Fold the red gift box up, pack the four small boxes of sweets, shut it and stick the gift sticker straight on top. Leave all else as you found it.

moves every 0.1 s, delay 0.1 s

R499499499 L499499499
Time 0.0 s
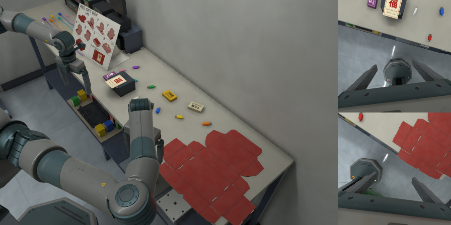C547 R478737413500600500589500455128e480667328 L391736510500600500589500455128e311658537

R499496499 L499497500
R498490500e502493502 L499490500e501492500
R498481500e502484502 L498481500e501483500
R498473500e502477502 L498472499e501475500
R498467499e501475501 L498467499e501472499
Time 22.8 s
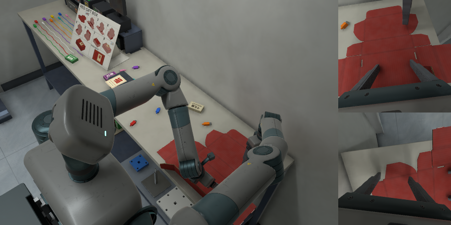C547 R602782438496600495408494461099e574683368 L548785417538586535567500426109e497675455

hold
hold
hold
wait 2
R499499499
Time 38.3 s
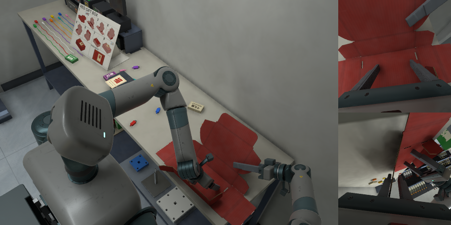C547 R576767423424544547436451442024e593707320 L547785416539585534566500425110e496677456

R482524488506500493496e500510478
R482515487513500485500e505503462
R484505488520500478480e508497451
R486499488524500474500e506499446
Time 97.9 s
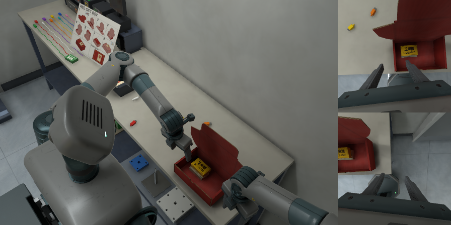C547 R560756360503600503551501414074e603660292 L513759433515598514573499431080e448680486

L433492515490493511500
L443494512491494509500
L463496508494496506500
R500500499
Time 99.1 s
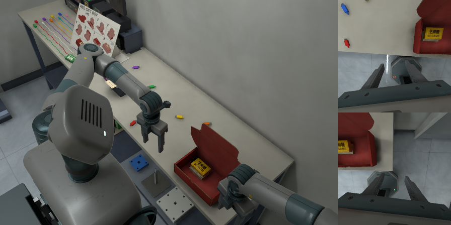C547 R558756360500600500553500415074e603660295 L485756439500600500579500439075e420675492

hold
hold
hold
B500503500
B500508500
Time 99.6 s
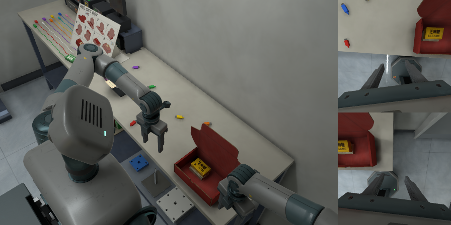C547 R558756360500600500553500415074e603660295 L485756440500600500579500439075e419676492

R498499500 B501515499
B501521499
L498500502 B501527500
B500533500
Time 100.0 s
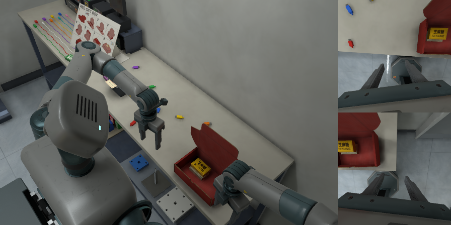C547 R553757365500600500553500415074e600660299 L481756445500600500579500439075e416676496

B501539499
B501543498
B501548499
B501552499
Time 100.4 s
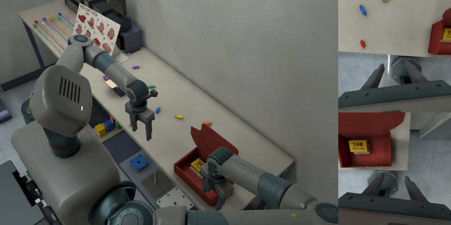C547 R542756378500600500553500415074e589660311 L470756458500600500579500438075e406676508

B502557499
B502561498
B501564498
B501567498
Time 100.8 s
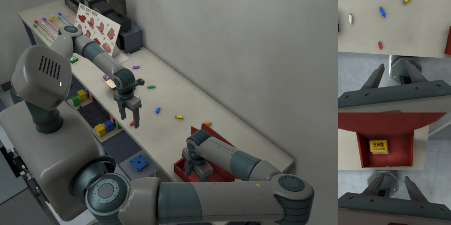C547 R524757399500600500552500415074e569660334 L452756480500600500578500438075e387676532

B501569499
B502571498
B502572498
B502574498
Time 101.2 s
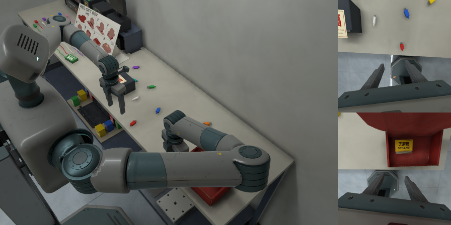C547 R506756419500600500552500415074e554660350 L435756500500600500578500438075e372676550

B502574498
B502574498
B501573499
B501572499
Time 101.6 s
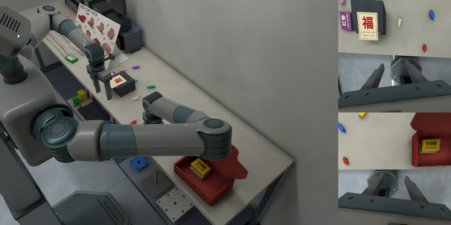C547 R486756443500600500552500414074e533660374 L415756524500600500578500437075e353676574

B502571498
B502569498
B502566498
B501562499
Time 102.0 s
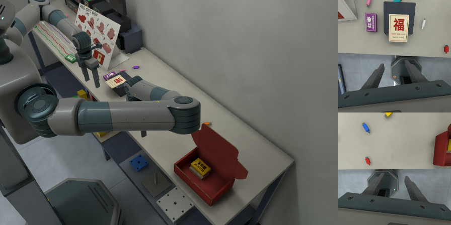C547 R466756466500600500551500414074e513660397 L396756548500600500577500437075e334676598

B501559499
B501555499
B502551498
B501546498
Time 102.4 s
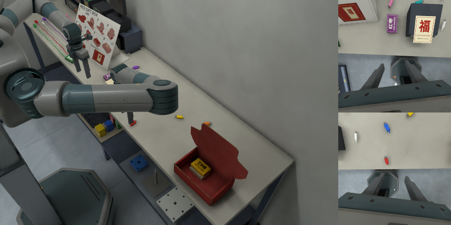C547 R450756485500600500551500414074e496660416 L381756567500600500577500436075e318676618

B501541499
B501536499
B501530499
B500524499
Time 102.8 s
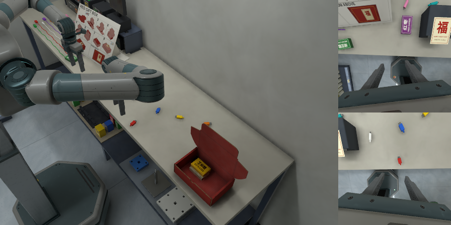C547 R440756498500600500551500414074e485660430 L370756580500600500577500436075e307676633

B500518500
B500513500
B500507500
hold
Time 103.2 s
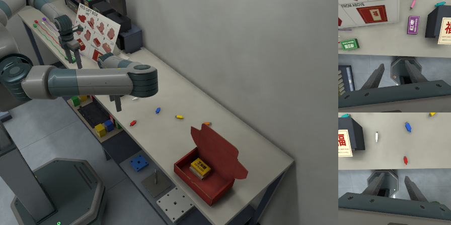C547 R435756504500600500550500414074e479660437 L366756586500600500577500436075e302676640

hold
R499500500500500500476 L500499500500499500500
R492499511501499499500 L496500507501493500500
R484498525501498498500 L491502517502485500500
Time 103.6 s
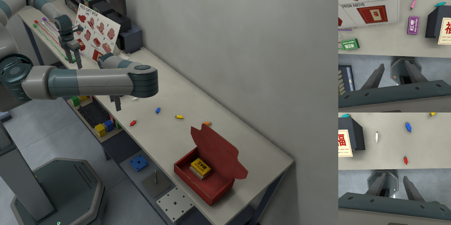C547 R435757503500600500550500414050e479660437 L366756585500600500577500437075e302676640

R474498543502496497500 L485504530503474500500
R467498557502495496500e494501577 L481506540504466500500
R463498565503494496500e487499586 L479506546505461500500
R460498567504494496500 L479506548505459501500
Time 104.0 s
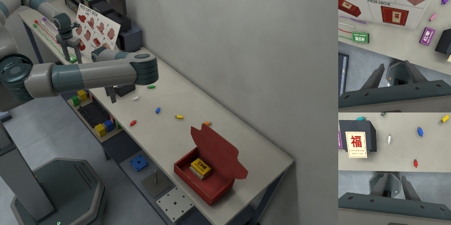C547 R427756519504600502554500416050e478661454 L361758596499600504593502464075e293676640

R460498567504494496500 L479506548505459501500
R460498566504494496500 L479506547506459501500
R461497567504494496500e466502574 L478506547506459501500e474497497
R462498567504495496500e462501570 L478505547506458500500
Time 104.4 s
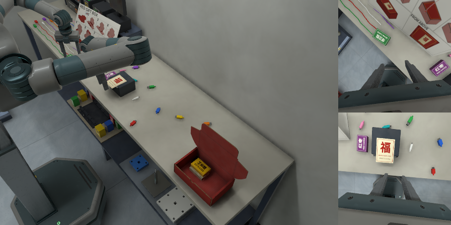C547 R413756542509599506560500420050e470661484 L354760613495600508599504513075e281676639

R466500569504495496500 L479505547506458500500
R473503570504495497500 L479506547506459501500
R491509570503497498500 L478510546505462501500
R510517568502499499524 L478515543505467501500
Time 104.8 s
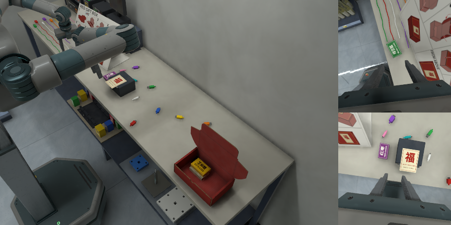C547 R401757570513599510565499424050e454663510 L345764632488599510577502564075e272676637

R525525564 L480520535504478500500
R530530559 L483522525
R527531546502501499500 L489516513
R520529532 L494507505
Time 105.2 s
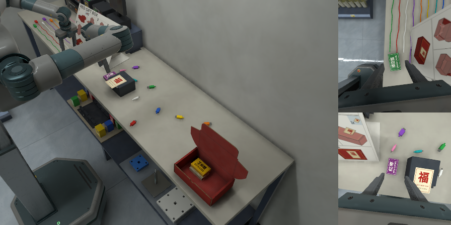C547 R408765589513599510565499424074e448669517 L340770642486598511563500578075e268678636

R512519516 L498501500
R506509506501500500500
R504502500
R502500498
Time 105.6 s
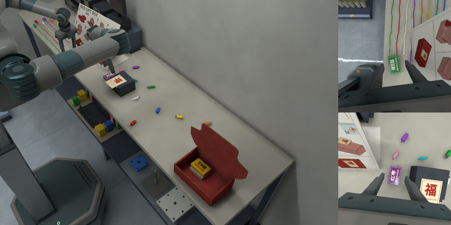C547 R412771596513599511565500424074e445675520 L339771643486598511563500578075e267678636

hold
hold
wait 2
L501498498
R500498498
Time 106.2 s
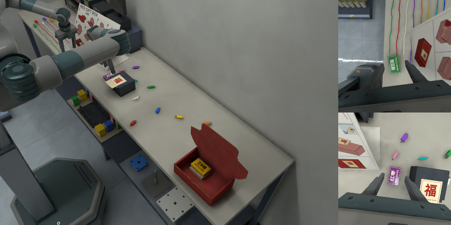C547 R412772596513599511565500424074e445675520 L339772643486598511563500577075e267678636

hold
R500499498
R500499498
hold
R500507498500501500496 L500503498500500500495
R499521497500502500500 L501512496500499500500
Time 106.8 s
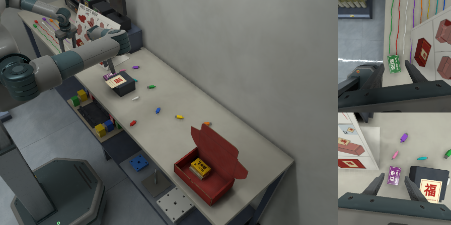C547 R412772596513599511565500424074e445675520 L339771643486598511563500577075e267678636

R499534497 L502521494e510508501
R499538497 L502528494e510510501
R500531498 L501529495e511510501
R500518498 L500527496
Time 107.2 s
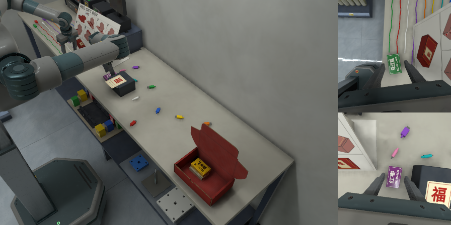C547 R412783595513599510563500422070e443682520 L340779642486598511563500578070e269680636

R499506499 L500520497
hold
L500503499
hold
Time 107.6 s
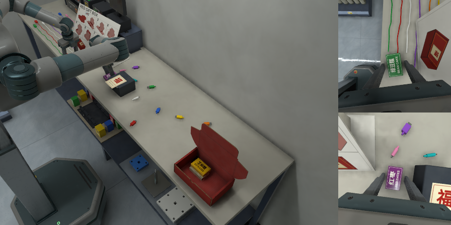C547 R412786595513599511563500422070e442685520 L340786641486598511563500578070e272683636

R500499499500501500495 L500499499500500500495
hold
R500499499501500500495 L500499498500500500495
hold
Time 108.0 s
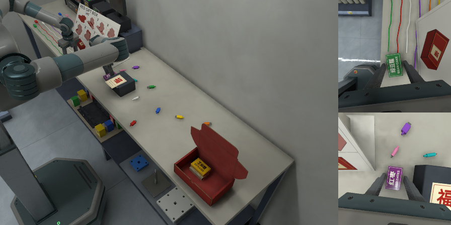C547 R412786595513599511563500422060e442685520 L340786641486598511563500578060e272684636

R500499498500500500495 L500498499500500500495
L500498499
R500499498500500500495 L500498499500500500495
hold
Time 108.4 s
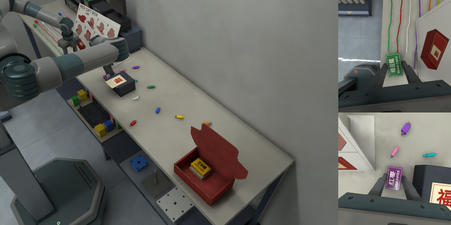C547 R412786595513599511563500422050e442685520 L340786641486598511563500578050e272684636

R500499499500500500495 L499499499500500500495
hold
R500499499500500500495
R499499498500500500504 L500499499500500500495
